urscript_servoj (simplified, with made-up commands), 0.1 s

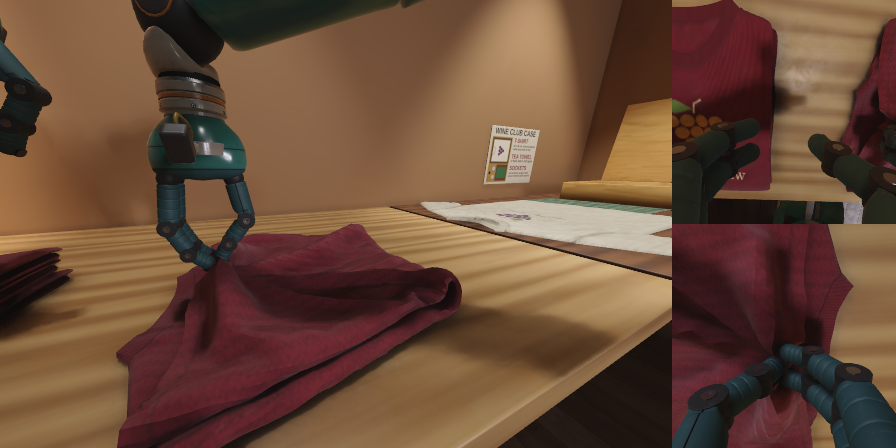R joints 129 17 -90 78 -74 78 154, 439 146 67, -1 0 -100, -37 93 1, 0, tips 0 -8 146, 12 5 147, -12 4 147. L joints 131 103 -89 119 -69 94 -24, 408 344 192, 0 0 -100, 38 -93 0, 40, tips 0 29 145, 12 -28 146, -12 -28 146. Torso joints 390. Base. Head 0 14. Camera 190 0 165, 97 0 -24, 0 -100 0
right: servoj([2.2539, 0.3009, -1.5634, 1.3622, -1.2998, 1.3553, 2.6827])
right: rq_move(255)
right: set_thumb([0.000, -0.008, 0.146])
right: set_index([0.012, 0.005, 0.147])
right: set_middle([-0.012, 0.004, 0.147])
left: servoj([2.2847, 1.8016, -1.5503, 2.0851, -1.2048, 1.6384, -0.4172])
left: rq_move(175)
left: set_thumb([0.000, 0.029, 0.145])
left: set_index([0.012, -0.028, 0.146])
left: set_middle([-0.012, -0.028, 0.146])
set_torso([0.390])
set_base([0.000, 0.000, 0.0000])
set_head([0.0013, 0.2436])

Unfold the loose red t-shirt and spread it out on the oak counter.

right: servoj([2.2773, 0.3463, -1.5432, 1.3842, -1.2771, 1.3848, 2.6672])
right: set_thumb([0.000, 0.021, 0.128])
right: set_index([0.012, -0.016, 0.135])
right: set_middle([-0.012, -0.017, 0.135])
left: servoj([2.2801, 1.7872, -1.5460, 2.1076, -1.2036, 1.6251, -0.3828])
left: rq_move(198)
left: set_thumb([0.000, 0.019, 0.142])
left: set_index([0.012, -0.020, 0.144])
left: set_middle([-0.012, -0.020, 0.144])
set_base([0.000, 0.000, -0.0002])
set_head([0.0013, 0.2409])
